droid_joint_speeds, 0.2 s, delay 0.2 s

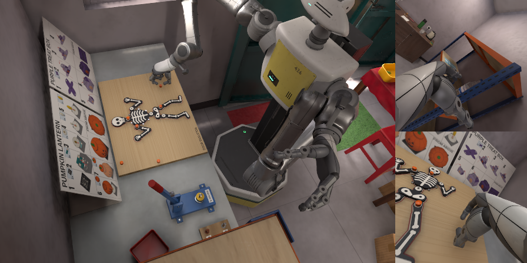R joints 79 89 -124 138 12 -63 126, 495 -393 59, 5 0 -100, 90 -44 5, 12, tips 16 31 122, 18 71 124, 7 47 80, -11 43 71. L joints 64 18 12 136 -24 -115 91, 554 377 575, 99 -14 -3, -14 -99 7, 104, tips 9 10 133, 25 -112 135, 7 -113 135, -11 -113 131. Torso joints 690. Base. Camera 899 433 1108, -34 -40 -85, -85 51 11

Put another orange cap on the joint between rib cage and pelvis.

[-0.02, 0.01, 0.01, -0.01, 0.00, 0.01, -0.03, 0.89, 0.000, 0.000, 0.000, 0.000, 0.000, 0.000, 0.000, 0.000, 0.000, 0.000, 0.000, 0.000, 0.00, 0.00, 0.00, 0.01, 0.00, 0.00, 0.00, 0.00, 0.000, 0.000, 0.000, 0.000, 0.000, 0.000, 0.000, 0.000, 0.000, 0.000, 0.000, 0.000, 0.003, 0.000, 0.000, 0.00]
